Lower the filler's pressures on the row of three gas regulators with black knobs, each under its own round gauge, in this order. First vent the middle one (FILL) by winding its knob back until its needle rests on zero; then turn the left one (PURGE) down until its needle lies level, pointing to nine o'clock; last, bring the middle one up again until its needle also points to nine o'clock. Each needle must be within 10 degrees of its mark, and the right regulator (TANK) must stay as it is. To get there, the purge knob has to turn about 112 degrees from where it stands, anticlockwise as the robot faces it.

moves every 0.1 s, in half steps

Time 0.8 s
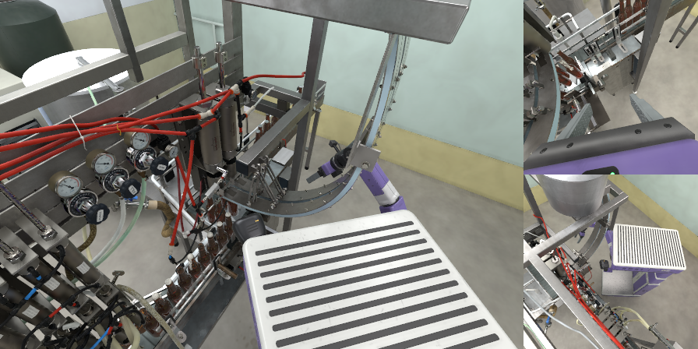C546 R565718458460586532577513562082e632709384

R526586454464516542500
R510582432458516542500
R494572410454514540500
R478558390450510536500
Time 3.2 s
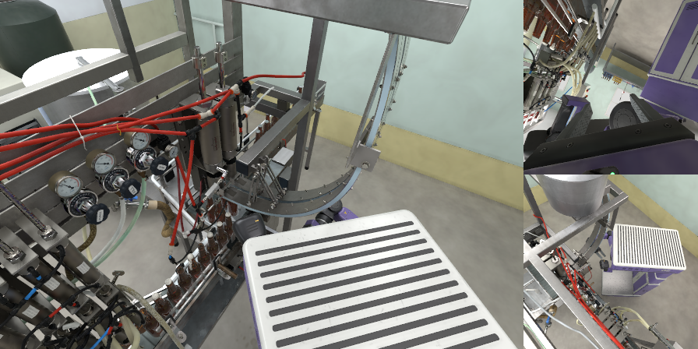C546 R542734366447515417571561466082e638750368

hold
hold
hold
hold
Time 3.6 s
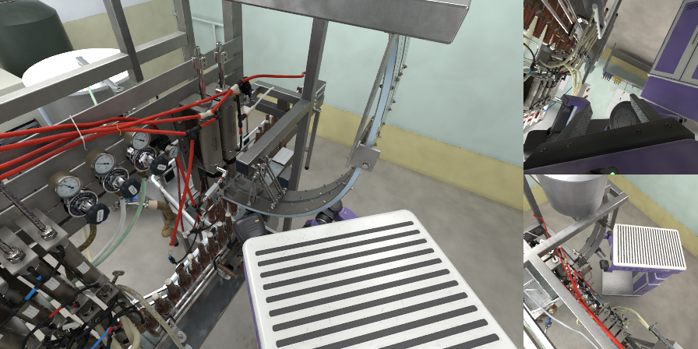C546 R542734366447515417571561466082e638750368

R500500498
Re500494496
Re498492496
Re498492494
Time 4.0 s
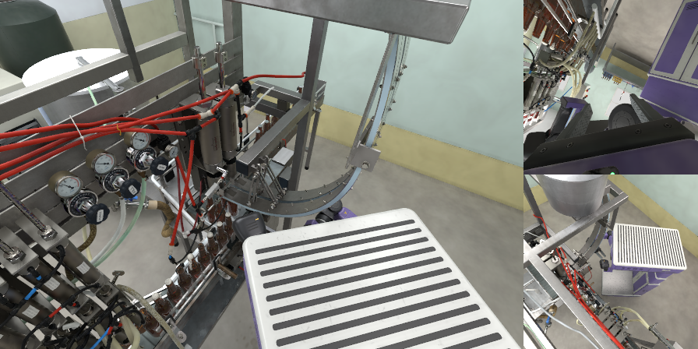C546 R542734366447515416571561466082e638749368

R498500500e498492494
Re496490492
Re496490490
Re496488490
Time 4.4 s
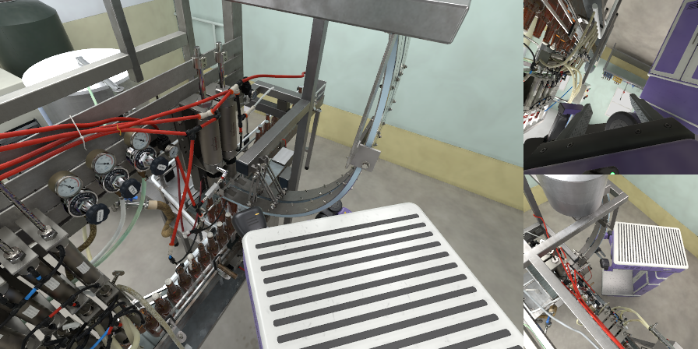C546 R542734366447514417571561465082e637747366

Re496486490
Re494484490
Re494484488
Re494482488
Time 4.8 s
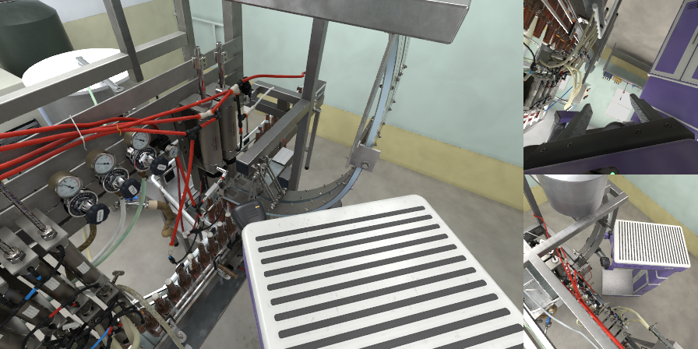C546 R542734366447514416571561465082e636744364

Re494482488
Re494482488
Re494480490
Re494480490
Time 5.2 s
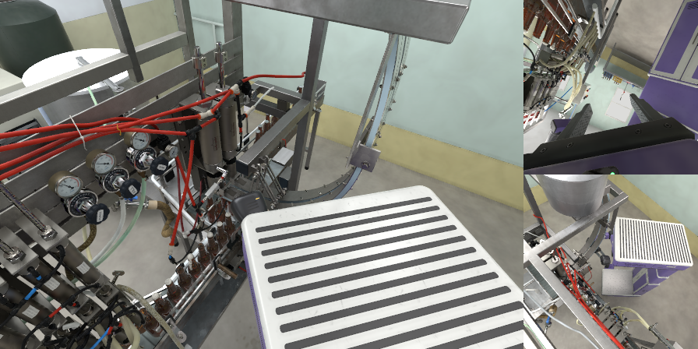C546 R542734366447514417571561465082e634739361

Re492482490
Re492480490
Re492478490
Re494480490
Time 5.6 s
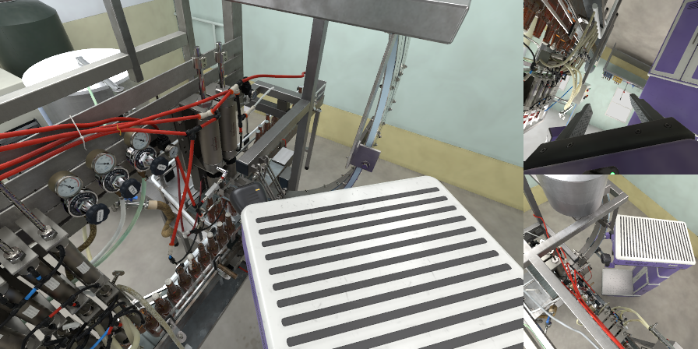C546 R542734366447514416571561465082e633735359

R500498498e494484494
Re496488496
Re496490496
hold
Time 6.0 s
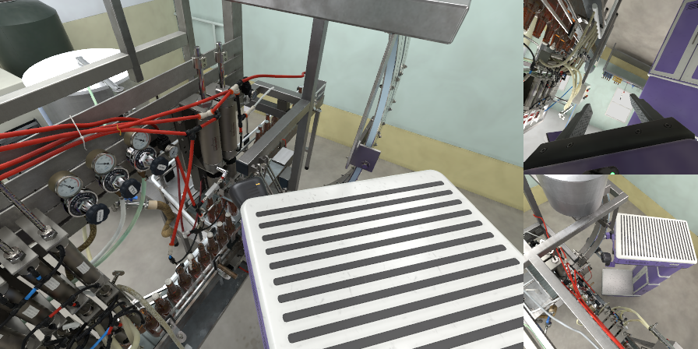C546 R542734366447514416571561466082e631732357

R500496500
hold
hold
hold
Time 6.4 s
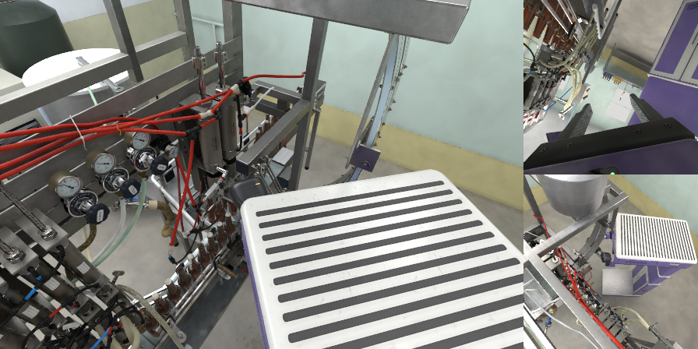C546 R542734366447515417571561466082e631732357

R494492486492496498500e506480510
R490488472480490496500e510466522
R484480458468484492500
R478472446460478488500
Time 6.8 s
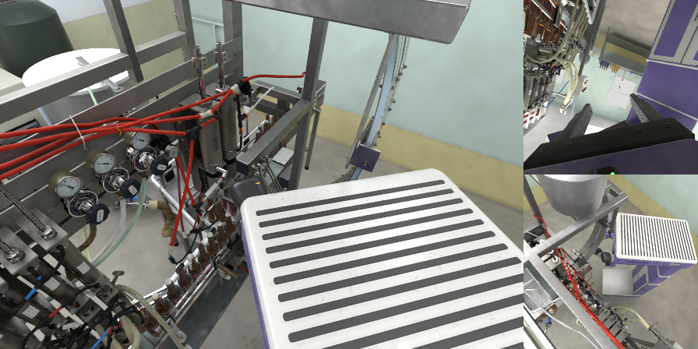C546 R539731359456501410577551462082e632728361

R472464434454470486500
R470456430448466482500
R466450432448462478500
R464446436452458478500e450528560
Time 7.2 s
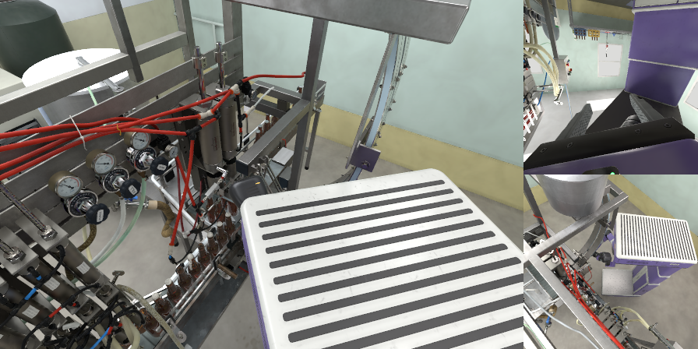C546 R533723346476473407591528468082e625731372

R464444440454456478500e436548546
R462442448456456476500e426552542
R458440456460454474500e418546550
R458440466462450476500e406544552
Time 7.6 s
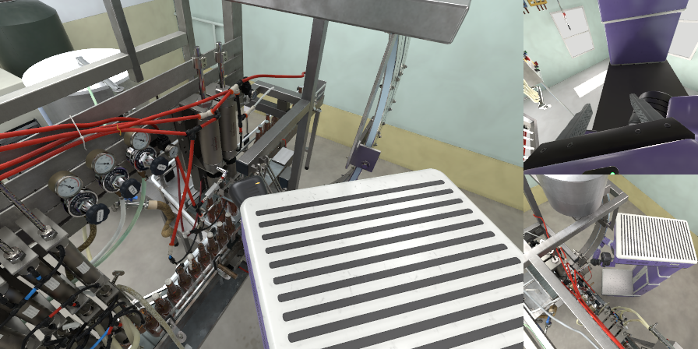C546 R523709333503442419600502502082e609741384

R458444480464448478500e396544544
R456448496466448478500e392542536
R450450520470446478500e388532534
R442452542474442476500e386522534
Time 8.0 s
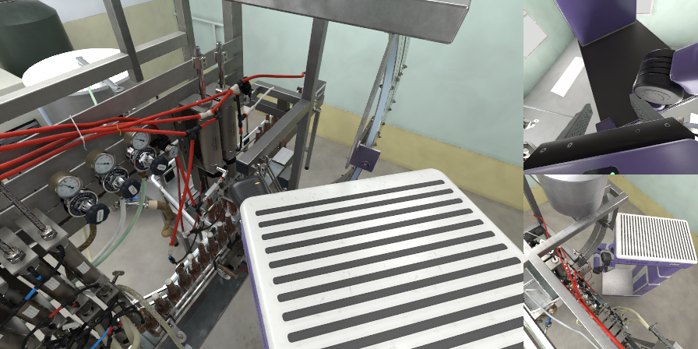C546 R513697335522422442589491545082e584750393

R434452556476442478500
R426450566476442478500
R418446568474442478500
R414442564472444480500
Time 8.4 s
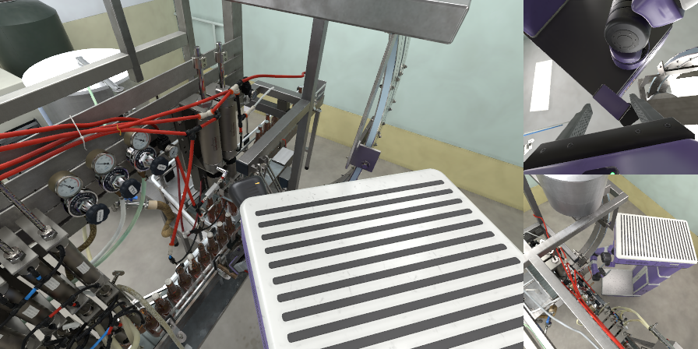C546 R495686349529409469558491581082e558751400

R416430550472450482500
R418420534470454484500
R422412514464460484500
R428408500460466480500
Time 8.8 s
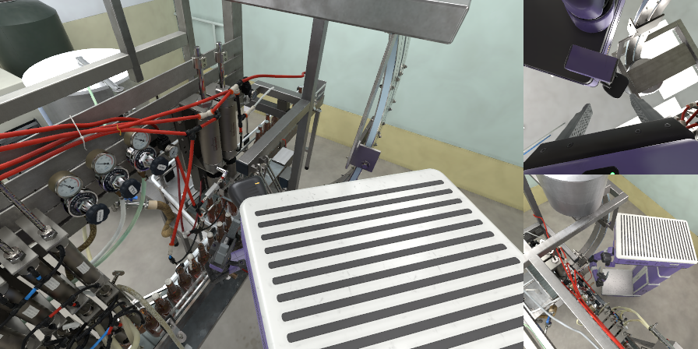C546 R477669355524403502527509596082e535751398

R434416494454470472500
R438430492450476464500e438536422
R434440492450480462500e432530416
R426446496454480464500e418514416
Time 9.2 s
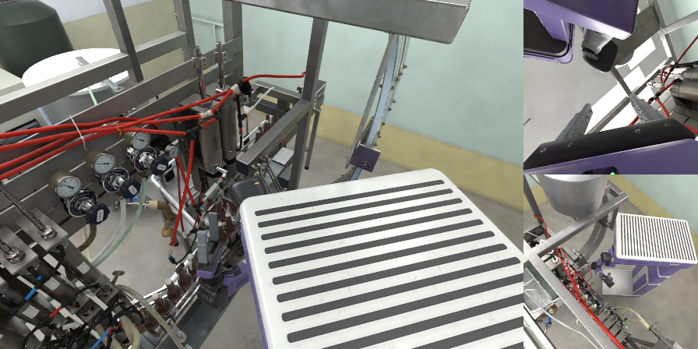C546 R461654354496409541514540591082e518757382

R420456500454482468500e406494420
R420462502454484468500e396472428
R420462508452482466500e390454434
R420464514450478464500e390436436
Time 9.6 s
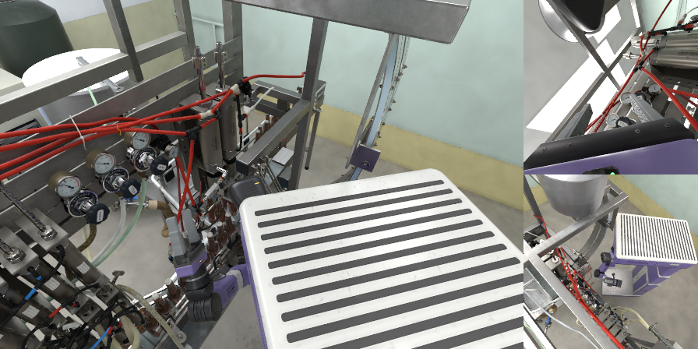C546 R442646355469433567514567573082e495752366

R422466518450472464500e398424442
R426472522452468466500e412418452
R432478526454464468500e428420466
R440480530456460472500e444432462
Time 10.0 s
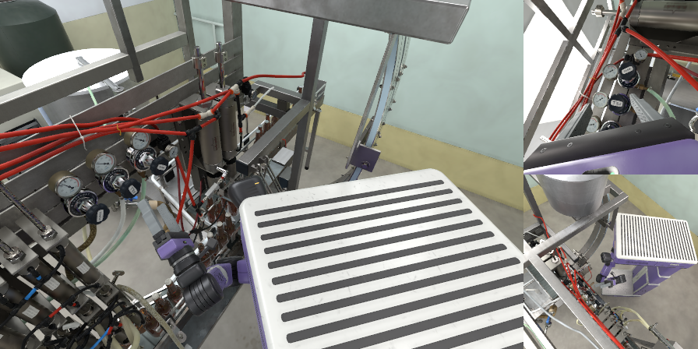C546 R427642359442466574517584552082e476735355

R452484528462460476500e458450450
R464490526468462482500e470466446
R476492524474470488500e478472454
R486492520482478492500e484474464
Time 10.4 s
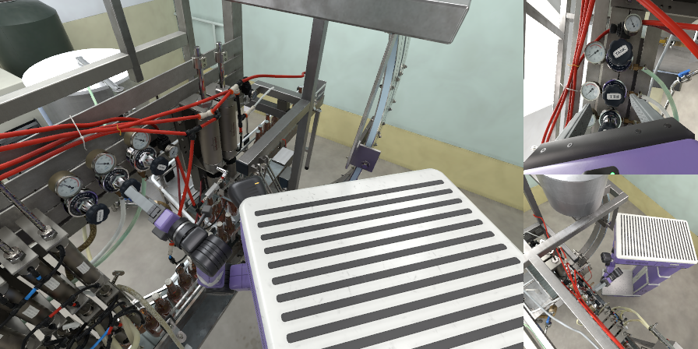C546 R417640363420494559517592534082e468727344

R494492514488484494500e486480474
R500496510492490496500e492488480
R502496506e496494488
Re498498496
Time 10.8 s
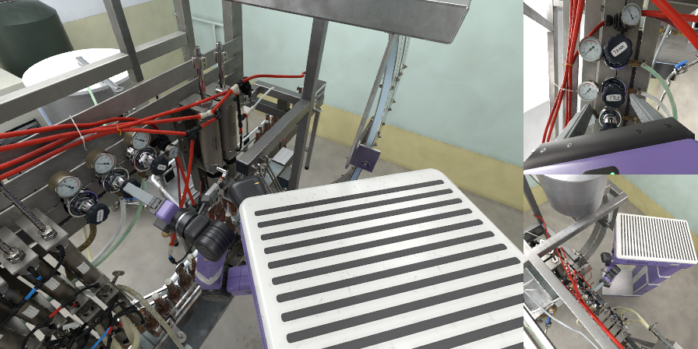C546 R415640365415500552518594529082e466724339

R504496502500500500500
hold
hold
R500500504
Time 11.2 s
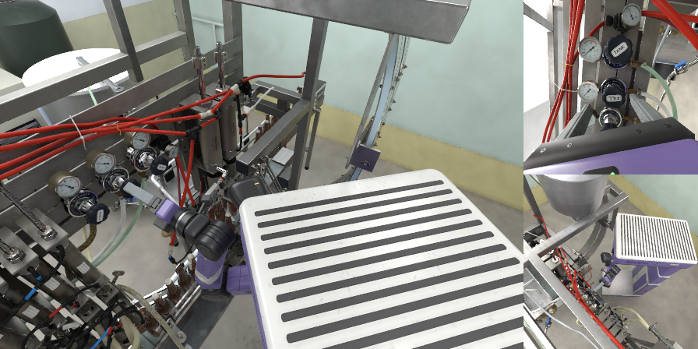C546 R415640366414500552518594529082e466724339

R494502510e504508492
R486504518e506512482
R478504522e506510488
R472502524
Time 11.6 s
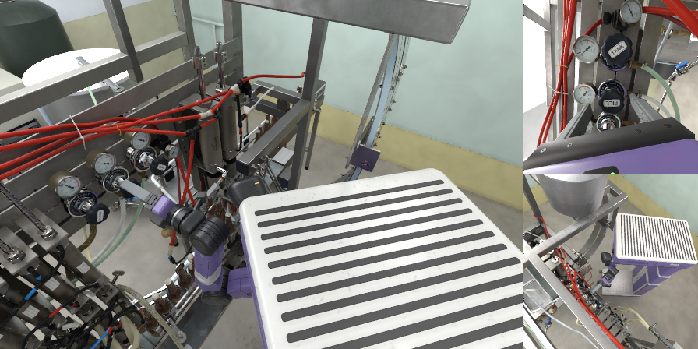C546 R411641370414500552518594529082e467726337

R470500524500502500500
R474498520
R480498514
R488498508
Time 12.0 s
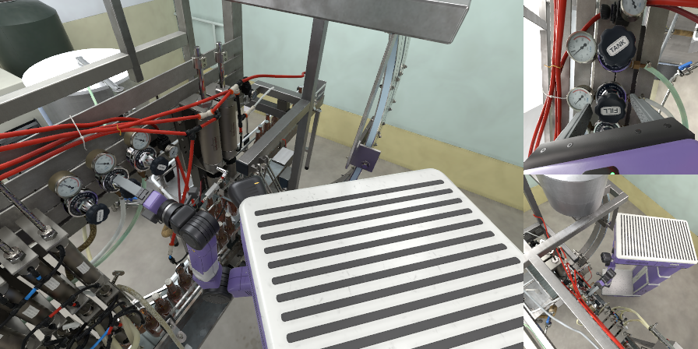C546 R405642374415500553518594529082e467726339

R494496504
hold
hold
R504498500500500500460
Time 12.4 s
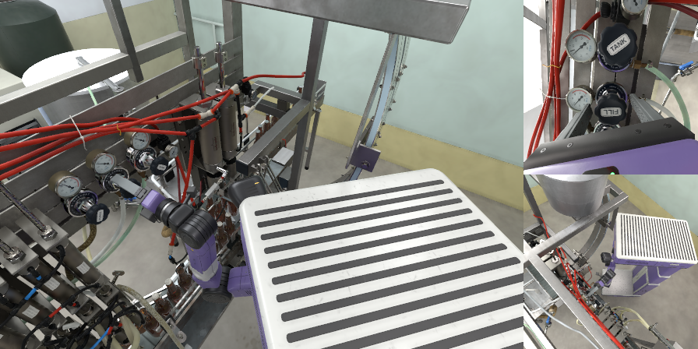C546 R404641374415500553518594529082e467726339

R504498500500500500460
R502496500500500500460
R502496500
hold
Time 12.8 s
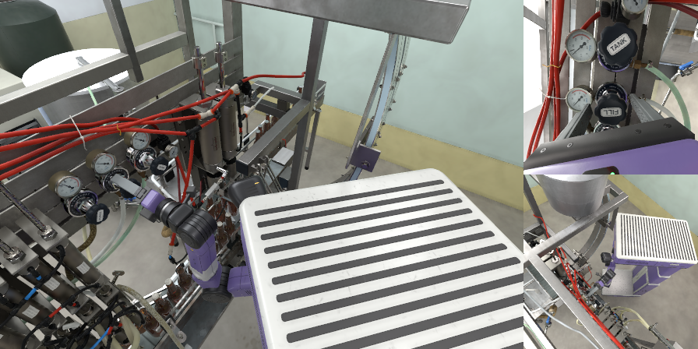C546 R404641375415500553518594529082e467726339

hold
R504498500500500502460
R504498500500500500460
R504498500500500500490
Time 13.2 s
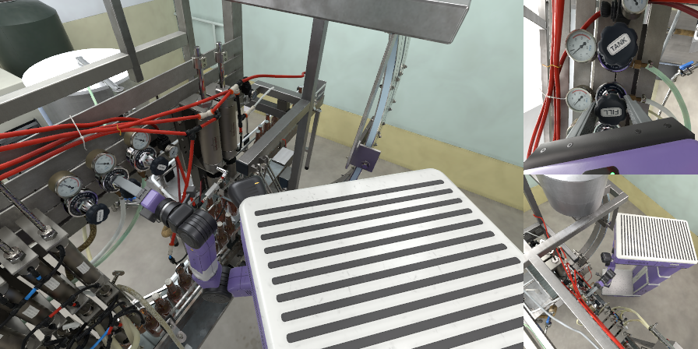C546 R403641375415500552518594529058e467726339

R504498500500500500490
R504498500500500500490
hold
hold
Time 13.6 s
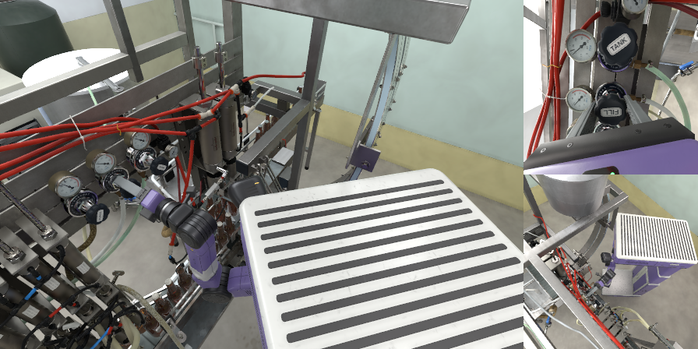C546 R403641375415500552518594529058e467726339

hold
hold
R504498500516500492500
R504498500534500480500
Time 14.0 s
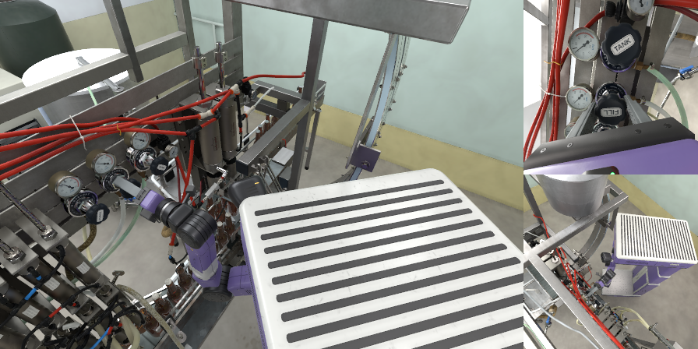C546 R403641375415500553523590536058e467726340

R506498500554500468500
R506498500570500458500e504500536
R506498500578500454500e502502518
R504498500580498452500e502502510
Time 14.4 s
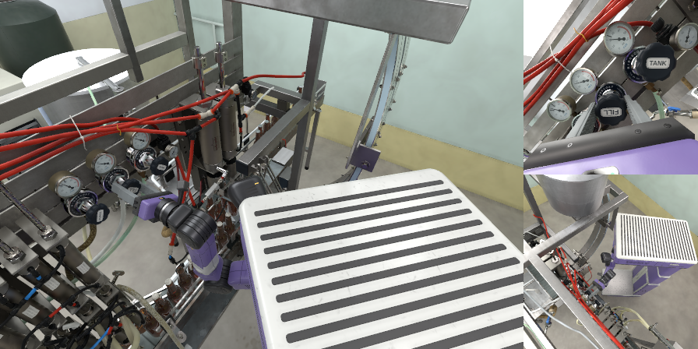C546 R403641374415500553546549574058e468725346

R506498500580498452500e502500510
R506498502578498454500e502504504
R506498502578498454500e502504496
R506498502580498452500e502504500
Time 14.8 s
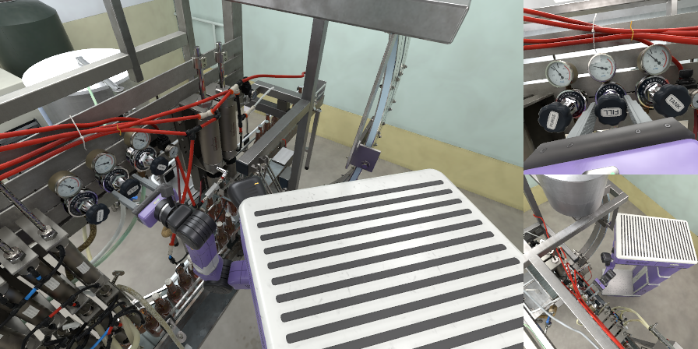C546 R403641374415500553552481583058e468725346

R506498502580498452500e502502508
R506498502578498452500e502502512
R506498502578498452500e502502506
R506498502576498454500e500502496
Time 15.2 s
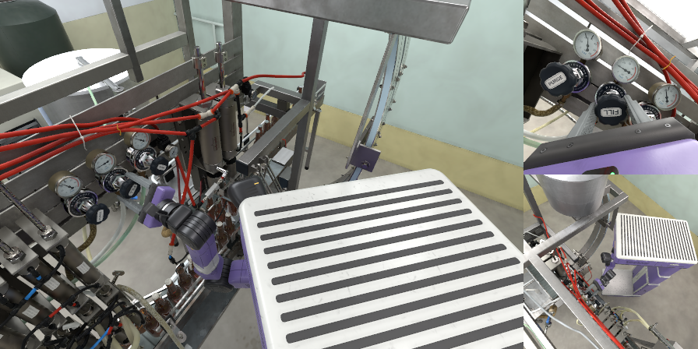C546 R403641374415500553533422554058e468725347

R506498502566498460500e500500500
R506496502552500468500e500500496
R506496504534500480500
R506496504518500488500
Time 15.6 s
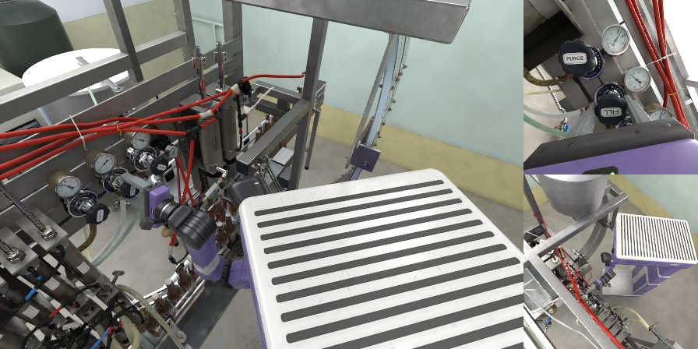C546 R403641374415500552515404524058e468726347

R506496504508500494500
hold
hold
R504496500500500500500
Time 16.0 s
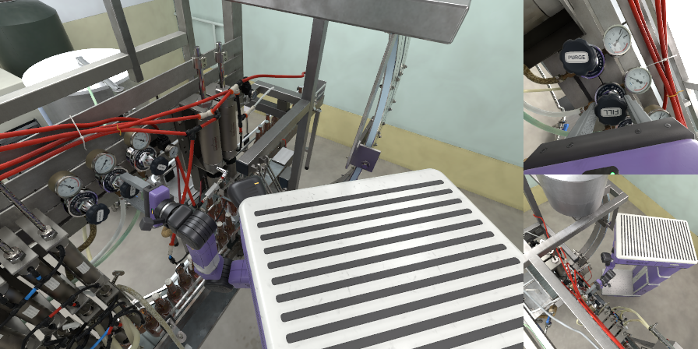C546 R403642374415500552514404523058e468726347

hold
hold
hold
hold
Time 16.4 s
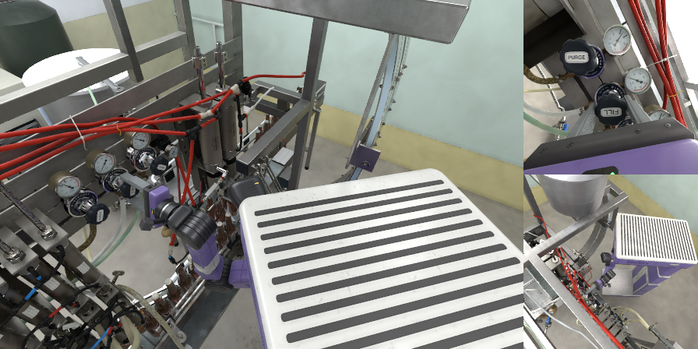C546 R403642374415500552514404523058e468726347

hold
hold
hold
hold
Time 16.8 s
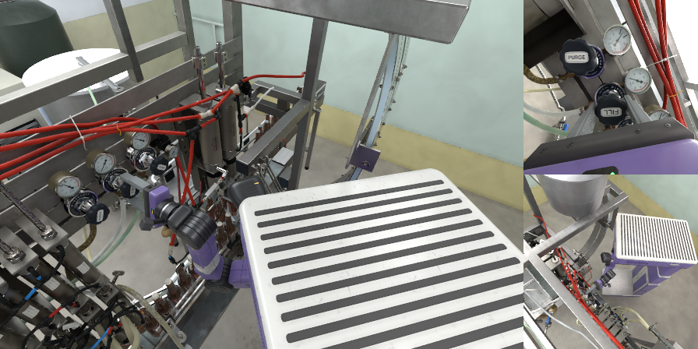C546 R403642374415500552514404523058e468726347

R504496500500500500524
hold
hold
hold
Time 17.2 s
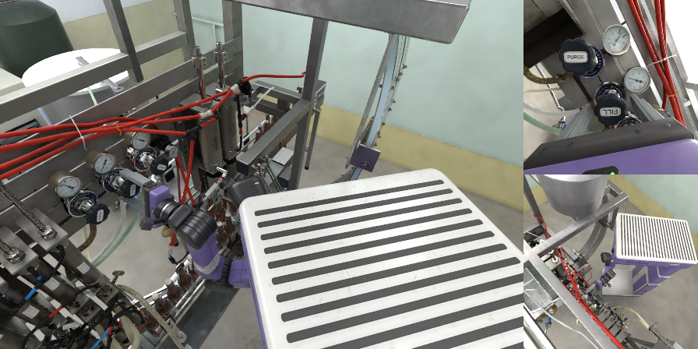C546 R403641374415500552515404523082e468726348

hold
hold
R508498496
R524498490496500502500e498504472
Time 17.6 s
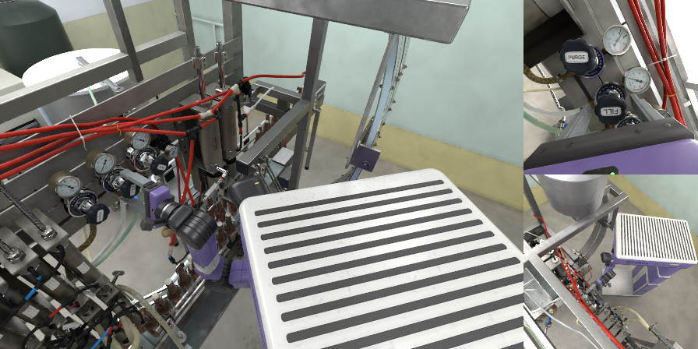C546 R404642374415500552515404524082e468726347

R538496480484500510500e496504448
R542496470468500520500e496502442
R536498464454500528500
R518498452438500538500
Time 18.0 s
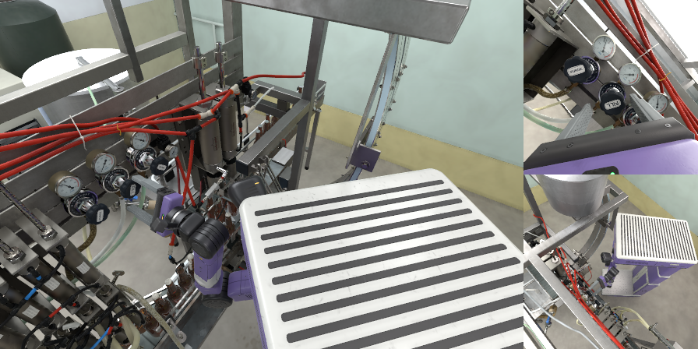C546 R412642367414500552530418549082e467726335

R496498440426502544500
R476498430420502548500
R462498430418502550500
R454498442420500550500
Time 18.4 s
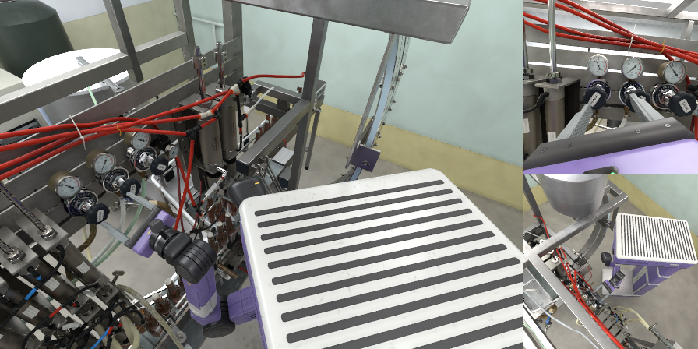C546 R404642352415500552551477583082e470726314

R454498460424500546500
R454498488436500540500
R458498508450500532500
R466498518466500520500
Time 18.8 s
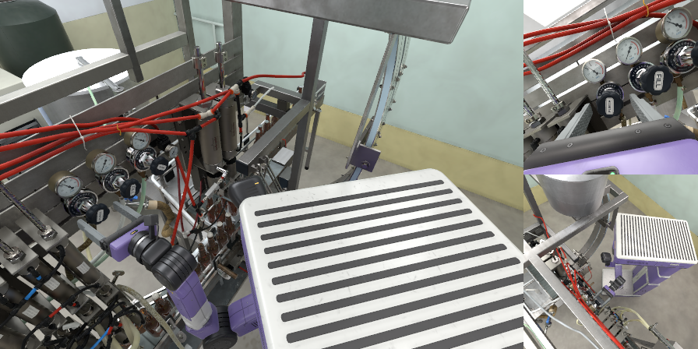C546 R394642350415500552550529582082e471725305

R474496516482500510500
R486496512494500506500
R494498506500500502460
R498496502500500500460
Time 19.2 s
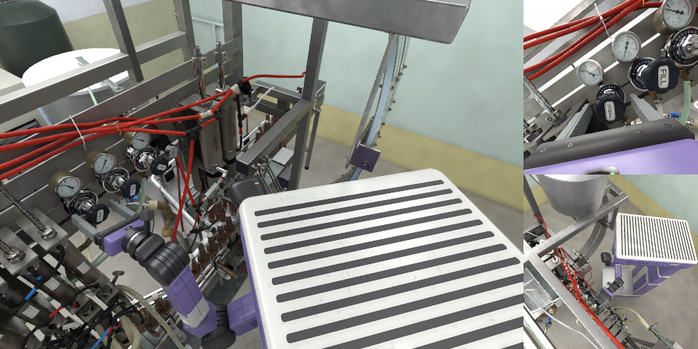C546 R390642352415500553549535580082e471723306

R502496502500500500460
R504498500500500500460
R504498500500500500460
R504498500500500500490
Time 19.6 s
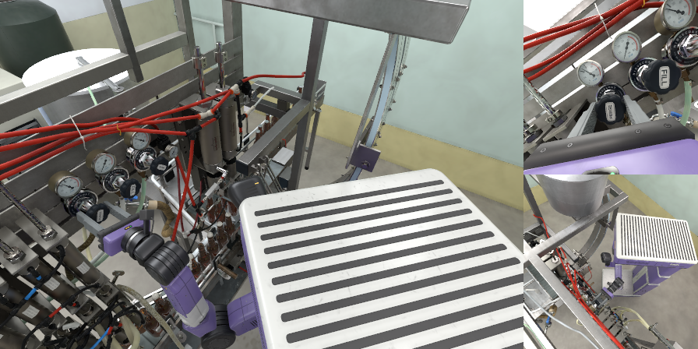C546 R390642352415500552549535580055e470723306

R504498500500500500490
R504498500500500500490
hold
hold
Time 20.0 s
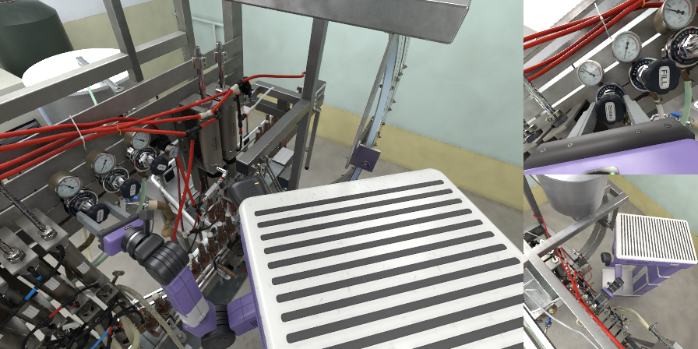C546 R390642352415500552549535580056e470723306

hold
hold
R504498500516500490500
R504498500536500478500
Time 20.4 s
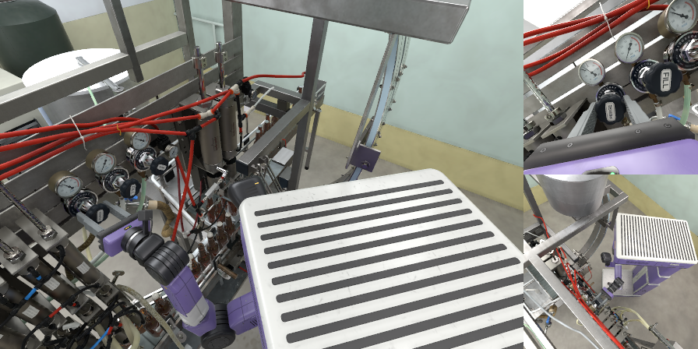C546 R390642352415500552551526582056e470723306

R504498500558500464500
R504498500576500454500
R504498500584500450500
R504498502584500450500
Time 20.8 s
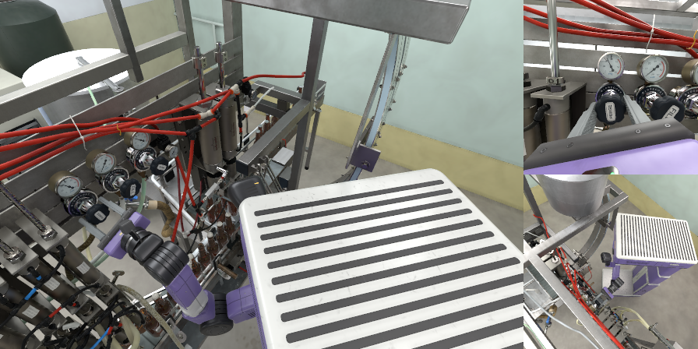C546 R390642352415500553549462579056e468724315

R504498502586500450500
R504498502586500448500
R504498502586500448500
R504498502582500450500
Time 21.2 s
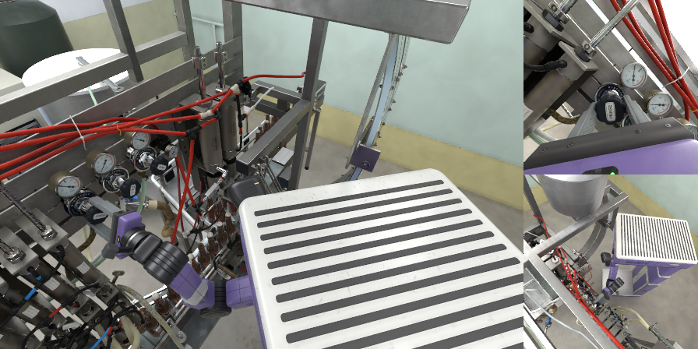C546 R390642352415500553522409536056e466724326

R504498502570500458500
R504498502556500466500
R504498502538500478500
R504498502522500488500
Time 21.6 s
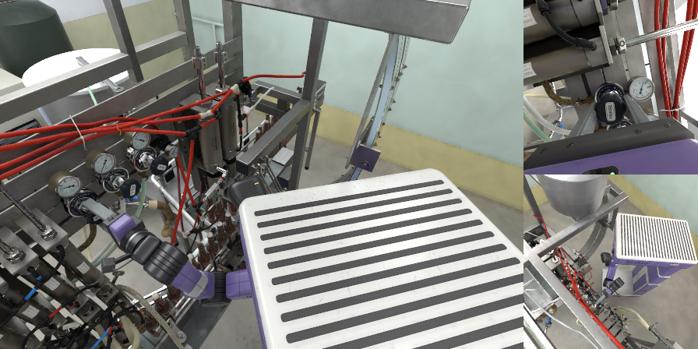C546 R390642352415500553501400502056e466723334

R504498502512500494500
hold
hold
hold
